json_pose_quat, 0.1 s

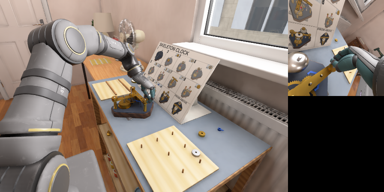R 435 288 90, 0 -1 -100, 41 -91 1, 0, tips 25 44 97, 20 50 104, 5 50 104. Base. Camera 158 -196 428, 41 76 -50, 88 -47 1
{"arm": {"position": [0.435, 0.288, 0.090], "rotation": [0.003, 0.978, 0.209, 0.000], "gripper": 0.000, "thumb": [0.025, 0.044, 0.097], "index": [0.020, 0.050, 0.104], "middle": [0.005, 0.050, 0.104]}, "base": [0.000, 0.000, 0.000]}

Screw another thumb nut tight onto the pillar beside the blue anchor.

{"arm": {"position": [0.433, 0.292, 0.091], "rotation": [-0.001, 0.973, 0.232, -0.002], "gripper": 0.032, "thumb": [0.013, 0.014, 0.104], "index": [0.021, 0.059, 0.105], "middle": [0.005, 0.061, 0.105]}}
